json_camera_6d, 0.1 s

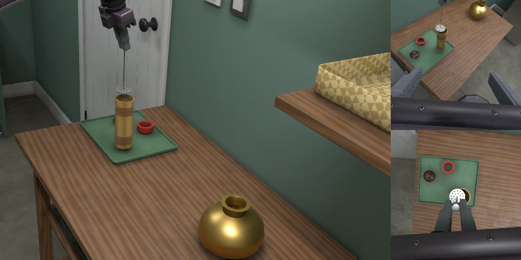R -213 -256 1416, 12 75 65, 69 41 -60, 12. L -538 -404 1399, 59 80 8, -30 31 -90, 110. Base. Camera 837, 10 -87 -48
{"right": {"position": [-0.213, -0.256, 1.416], "rotation": [0.718, -0.516, 0.467, 0.686, 0.409, -0.601], "gripper": 0.012}, "left": {"position": [-0.538, -0.404, 1.399], "rotation": [0.748, -0.512, -0.421, -0.295, 0.312, -0.903], "gripper": 0.110}, "base": [0.000, 0.000, 0.000]}

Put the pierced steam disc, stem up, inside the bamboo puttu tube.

{"right": {"position": [-0.208, -0.239, 1.413], "rotation": [0.717, -0.515, 0.469, 0.687, 0.408, -0.601], "gripper": 0.000}, "left": {"position": [-0.537, -0.404, 1.399], "rotation": [0.750, -0.511, -0.420, -0.295, 0.311, -0.904], "gripper": 0.110}, "base": [0.000, 0.000, 0.000]}
